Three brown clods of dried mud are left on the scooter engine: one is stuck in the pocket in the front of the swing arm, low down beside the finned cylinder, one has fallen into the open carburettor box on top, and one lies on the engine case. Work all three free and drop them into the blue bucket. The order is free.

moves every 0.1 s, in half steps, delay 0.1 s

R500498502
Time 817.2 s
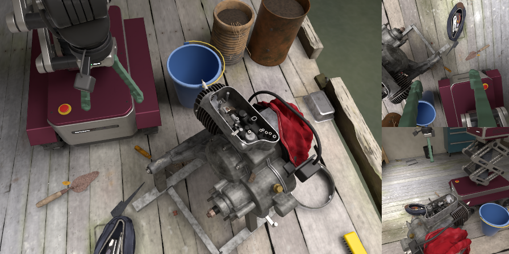C562 R460635338499600500402499481096e442492381

R500504502
R499516504e501542484
R500532502e501558486
R499546504e501570484
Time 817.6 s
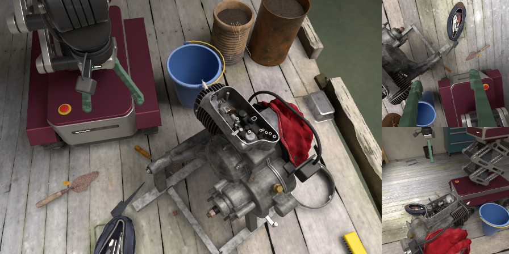C562 R460638338499600500402499481096e442493380

R500552502e502574480
R500546502e501570482
R500544502e501568484
R500538502e501564486
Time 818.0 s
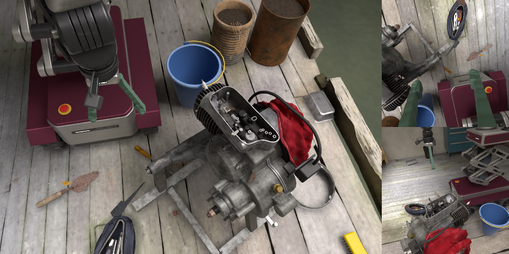C562 R460650338499600500402499481096e443506380

R500538502e501564486
R500530502e498558487
R500516502e498544489
hold
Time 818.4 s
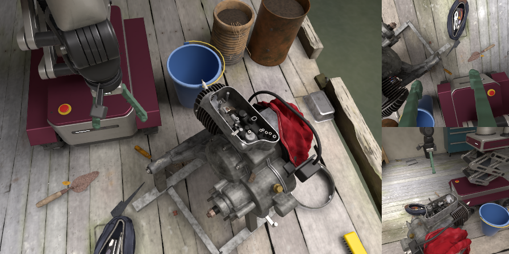C562 R460657338499600500402499481096e442513380

hold
hold
hold
hold
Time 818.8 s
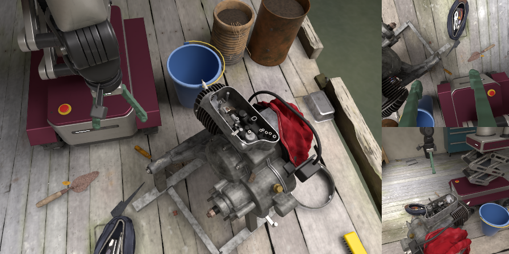C562 R460657338499600500402499481096e442514381

R509504504496484499460
R519508506494470499460
R523508506492464500460
R523508506492464500460
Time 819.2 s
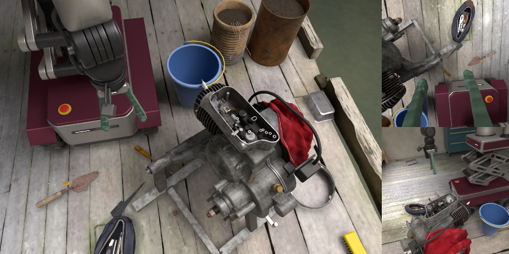C562 R464658338500600497407498463054e444514381

R525508509492464499476
R523508506494464499500
R525506507492464499500
R525508507492464499500
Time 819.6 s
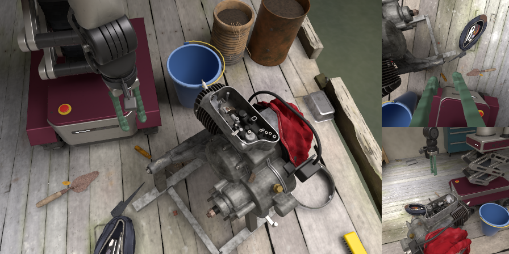C562 R468660339502600493419497442030e446515381

R523508506492464500500
R523508506492464500500
R525508509492464499500
R525508509494464499500
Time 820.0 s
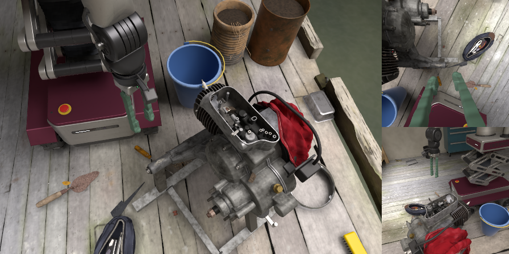C562 R475662340505599487440493420030e449517383

R523508506494464499500
R523508506492464499500
R523506506492464500500
R525506507492464500500
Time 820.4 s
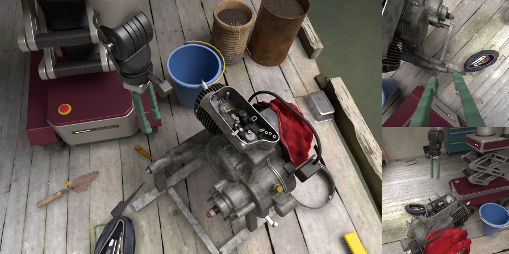C562 R480664341509598484464489407030e451518383

R524508504492464499500
R524508504492464499500
R524506504492464499500
R524506504492464499500
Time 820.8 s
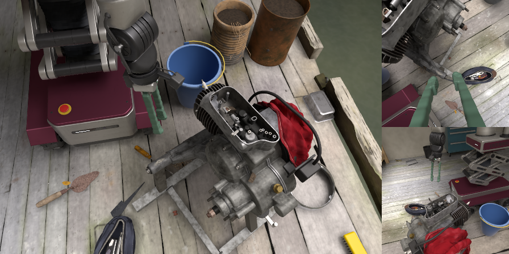C562 R485666341514597482487484402030e452520383

R522506502492464499500
R524504501494466501500
R522504500492466500500
R521504498490464498500
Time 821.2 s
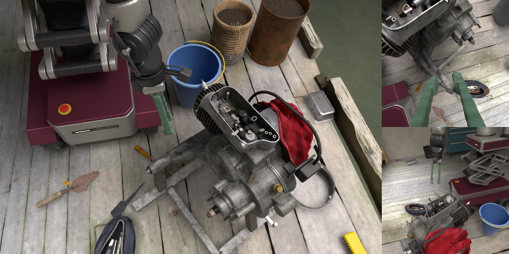C562 R491667341519596482517478404030e453522381

R521504498488464498500
R519502495486466497500
R519504497484468497500
R519504495484466499500
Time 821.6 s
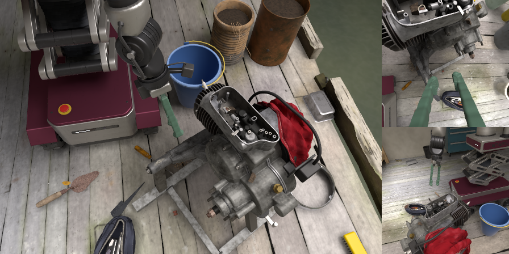C562 R495668340525594479538470413030e454524382

R520502494484466499500
R520502494484466497500
R519502495486468497500
R518502491486468497500
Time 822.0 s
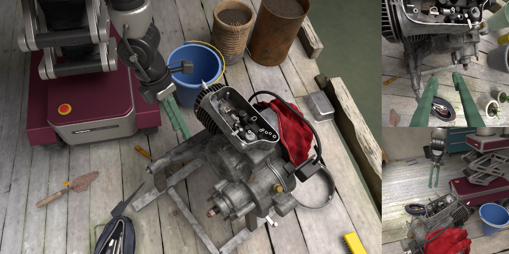C562 R500669337533591476561460431030e460526384

R518500491484466497500
R518500491484466497500
R520500492484466497500
R516502489484468497500
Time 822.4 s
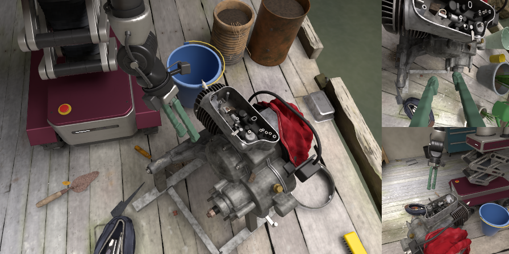C562 R504669334540588476573453451030e461529384

R518502491484468499500
R518502491484466499500
R518502491484466497500
R518502491484466497500
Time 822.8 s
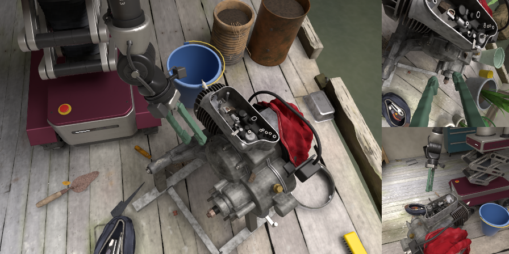C562 R508670331547585477582448477030e462532384

R518502493484466497500
R518502489484468497500
R523506486482468497500
R529508485481470494500
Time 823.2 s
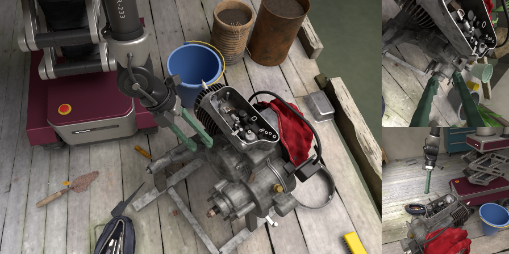C562 R513671327555581480583445508030e462538381

R532508484481470494500
R532510484481470494500
R530512483479470494500
R527510487481472494500
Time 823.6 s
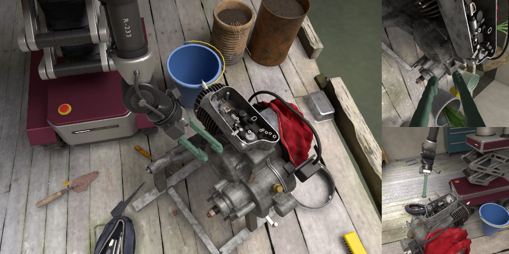C562 R520674323563576483576445535030e463546378

R516506493489484496500
hold
hold
hold
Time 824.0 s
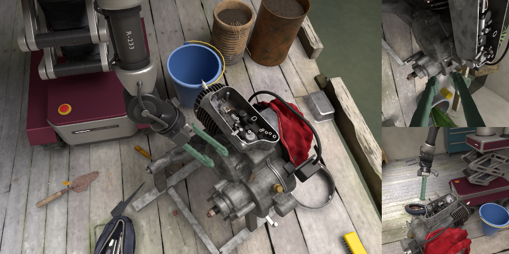C562 R522675322565574484572446543030e463550378

hold
hold
R499496506
hold
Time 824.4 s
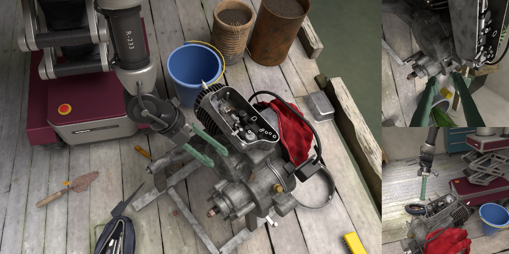C562 R522675322565574484572446543030e463549378

hold
hold
R511504496490486498500
R525510488483474495500
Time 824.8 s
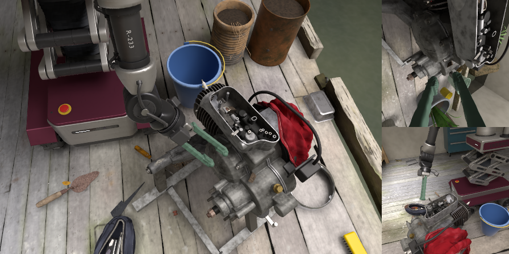C562 R523675321566573484570447547030e464551377

R529514485481468494500
R527510487481472494500
R516506493489484496500
R506502501496494499500
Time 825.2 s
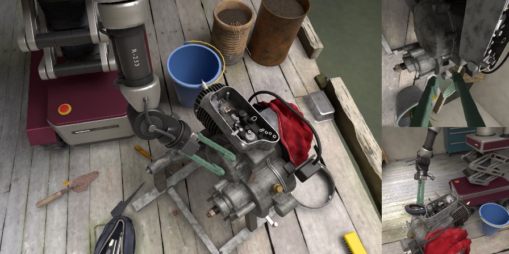C562 R529678318571570489558451566030e463560375

R500496502
hold
hold
hold
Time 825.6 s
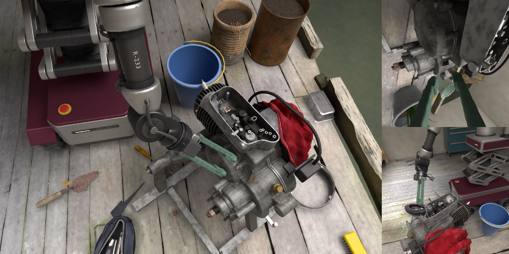C562 R529678318571570489557452566030e463560375

R514514501
R529532497498500498500
R535540498
R533536498
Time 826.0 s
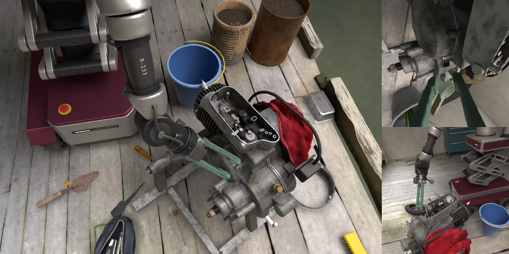C562 R534684317571569490557452567030e464568376

R533536498
R529534497
R516518501
hold
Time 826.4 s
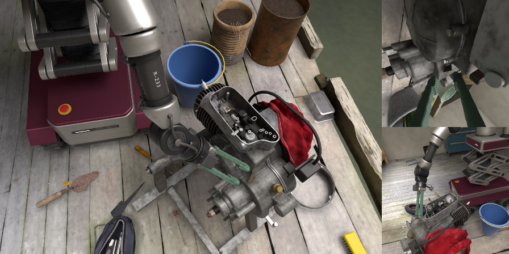C562 R541691316571569490557452567030e465580377

R497496504
hold
R499498504
R508506501498504498500
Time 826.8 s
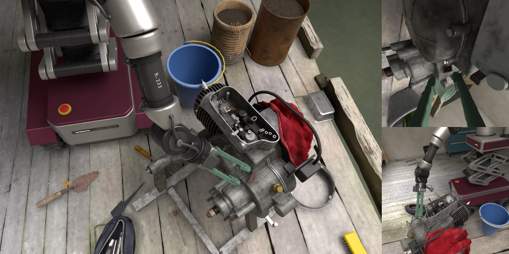C562 R541691315571569489557452567030e465580377

R519518497497504495500
R520520500497504495500
R516514501
R510508502
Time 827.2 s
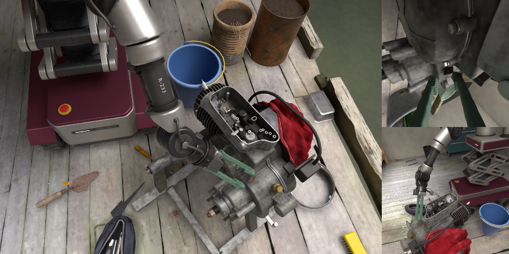C562 R545695314572568487557451566030e465587378

R505506505
R501506506
R499510508
R497512507
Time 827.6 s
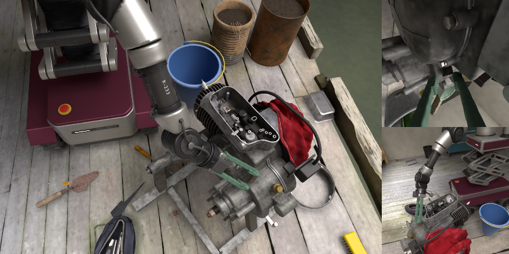C562 R549696314573567487557451566031e464593380

R495512507
hold
hold
R493490503
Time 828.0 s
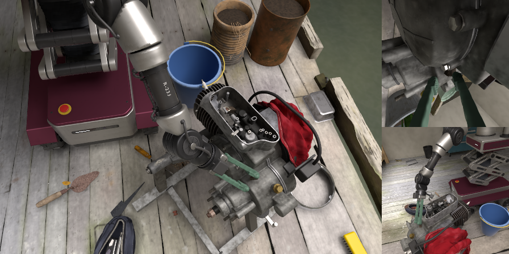C562 R549699314572567486558452566030e464596380

R492486499
R494484499490494500500
R500484502479486502500
R505486505473482503500
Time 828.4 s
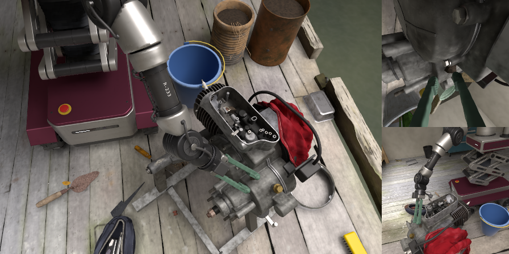C562 R549698312573567486555455570030e463597380

R505488505471482503500
R505488505469482502500
R505488507469480502500
R502488509469480502500
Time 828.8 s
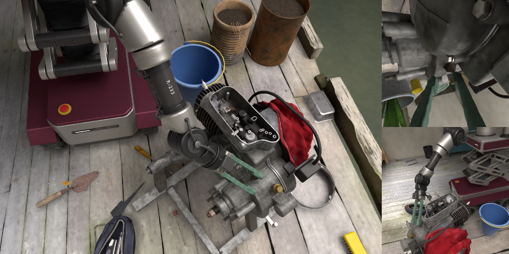C562 R553696311574565482543476587030e465597381

R502490509469482502500
R504490509469482502500
R504492509473482503500
R499494508484488501500
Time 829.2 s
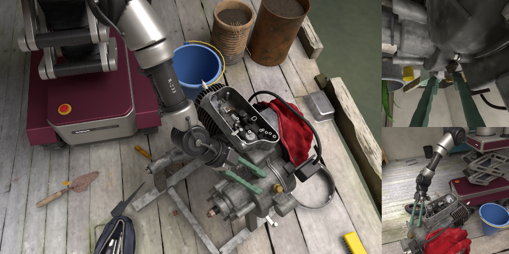C562 R555695311575562479531495595030e465596382

hold
R492492511498500500500
R492492511
hold
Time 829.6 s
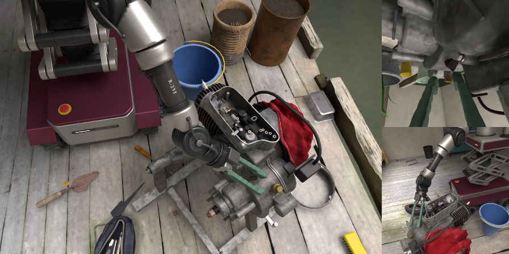C562 R556695311576562479528500596030e465598382

hold
hold
hold
hold
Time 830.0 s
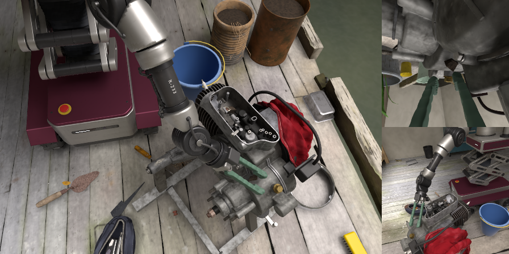C562 R556695311576562478528500596030e465598382

Re496534511
R492492511
Re497536514
R491494504
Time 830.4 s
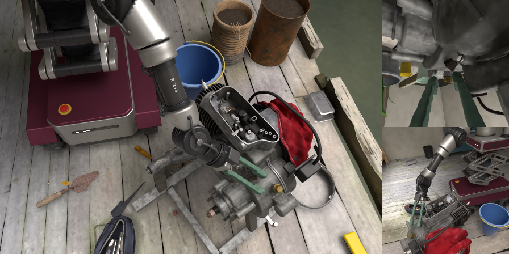C562 R556695311576562478528499596030e468599385

R495500503
R498502510500500500500
R492502519
R487500516
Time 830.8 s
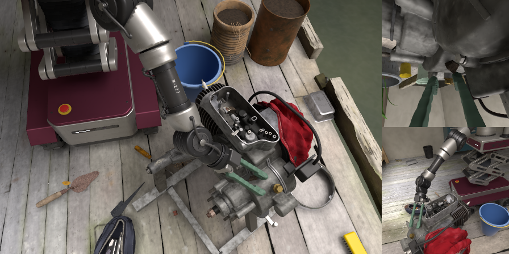C562 R557697311575562479527499596030e466604386

R482498511
R480496508
R480496508
R480496508
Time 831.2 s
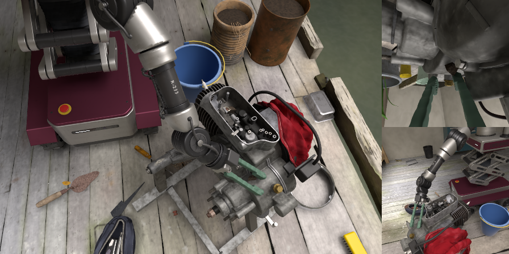C562 R555698311576562479528499596030e466604385

R480498510
R480498510
hold
R488496512498500500500
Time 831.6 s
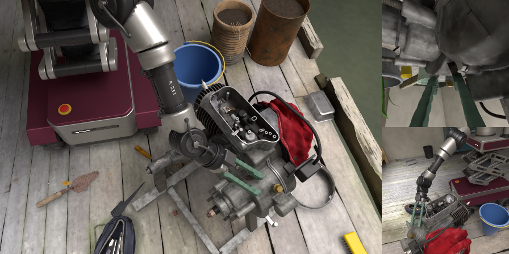C562 R554698311576562479528499596030e466602385

hold
R490496510
hold
hold
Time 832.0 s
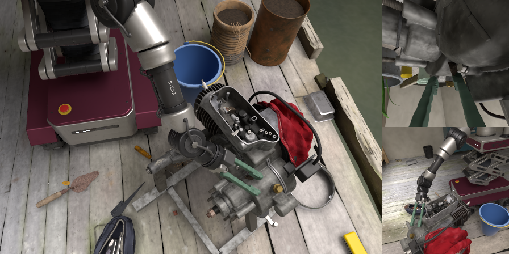C562 R554698311576561478528500596030e466602385

R493494513
R493494517
R488494518
R483494515
